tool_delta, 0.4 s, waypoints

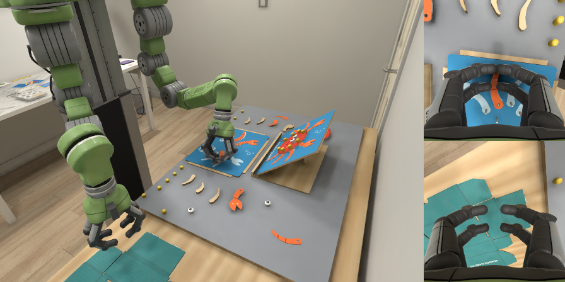R -251 506 408, 0 100 0, 79 0 61, 19, tips 18 -18 131, 18 18 131, -18 18 131, -18 -18 131. L -13 545 746, -15 94 -30, -90 0 43, 0, tips 18 8 130, 18 -4 130, -18 -12 131, -18 12 131. Base. Camera 580, -3 53 85, 100 6 0

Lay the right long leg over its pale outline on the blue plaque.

R500500500500500500499t500500499i500500500m500500500r500500500 L496500511t500498499i500503498m500504498r500496498 B500500500
